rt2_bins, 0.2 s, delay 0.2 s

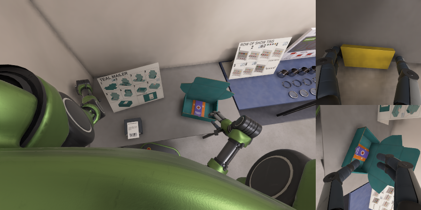R 380 -248 230, 54 45 -71, 54 46 71, 39, tips 0 -29 145, 12 27 147, -12 27 146. L 324 597 18, -5 13 -99, -93 -37 0, 126, tips 0 75 146, 12 -74 147, -12 -74 147. Base. Camera 88 15 968, 37 9 -92, 24 -97 0

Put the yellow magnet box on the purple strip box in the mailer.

0 128 128 128 128 128 128 175 128 128 128 128 128 128 128 128 128 128 128 128 128 128 128 45 128 125 128 128 131 128 128 131 128 128 128 128
